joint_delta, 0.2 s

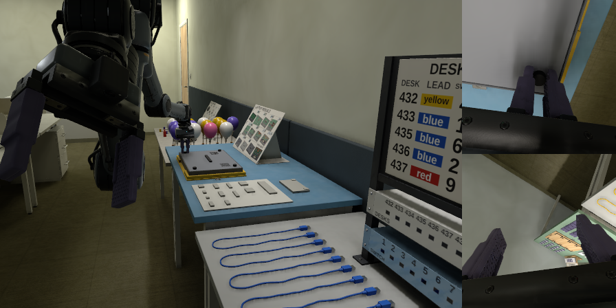R joints -6 6 94 134 4 -98 -44, -14 -706 389, -10 -67 -74, 75 43 -49, 94. L joints 14 25 60 55 8 -83 19, 280 733 53, 0 0 -100, -100 -1 0, 17. Torso joints 624. Base. Camera 43 -1026 490, 26 93 -25, 96 -27 1

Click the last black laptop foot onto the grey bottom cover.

R500499500500500501500500 L500500500501500499500515 B500500500
